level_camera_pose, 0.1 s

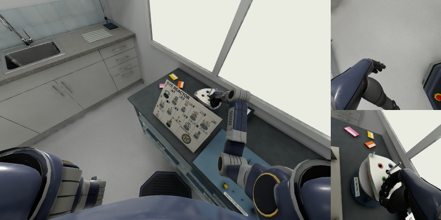R 314 590 453, -1 100 0, 2 0 100, 17, tips 16 32 123, 24 64 125, 5 64 125, -9 40 59, -21 40 53. L -467 977 -58, 43 81 -40, 71 -57 -41, 96, tips 15 12 123, 21 -106 124, 4 -106 125, -13 -107 122, -28 -104 102. Base. Camera 1571, 0 82 57, 100 0 0
R579647363499600500502500600017t500500500i500500500m500500500r500500500l500500500 L383744236543581460571443459096t500500500i500500500m500500500r500500500l500500500 B500500500

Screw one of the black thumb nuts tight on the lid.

R579648363500600500547500588002t502523491i498488496m500488495r499501498l500501499
